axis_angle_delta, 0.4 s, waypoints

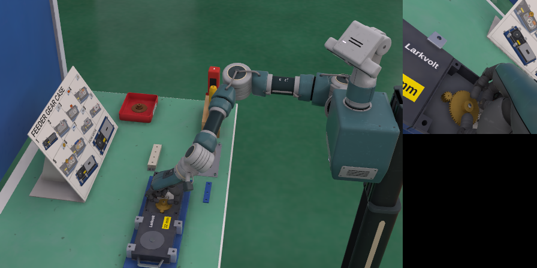R 606 97 35, 2 -1 -100, 100 -1 2, 13, tips 17 27 106, 18 67 108, 6 44 74, -10 40 66, -22 39 60. Base. Camera 400 1291 1236, 6 -79 -60, -99 -10 3

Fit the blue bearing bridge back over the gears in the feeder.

position: -0.4 -0.2 2.2; gripper: 1.3; thumb: 0.0 -0.1 0.0; index: -0.1 0.1 0.0; middle: 0.0 0.0 0.1; ring: 0.0 0.0 -0.1; little: 0.0 0.0 0.0
base: 0.0 0.0 0.0
